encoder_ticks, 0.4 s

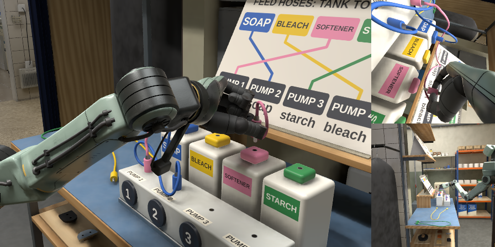R joints -1 44 82 64 -80 -122, 813 218 212, 82 45 -37, -45 89 8, 2, tips 21 40 128, 25 69 130, 8 54 76, -14 51 68. Torso joints 546. Base. Camera 904 -453 443, -31 89 -32, 94 33 0
2040,2548,2981,2780,1137,662,2,21,40,128,25,69,130,8,54,76,-14,51,68,546,0,0,2048

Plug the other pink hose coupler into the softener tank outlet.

2039,2544,2979,2779,1141,657,0,25,62,117,29,48,117,8,53,76,-14,51,68,546,0,0,2048
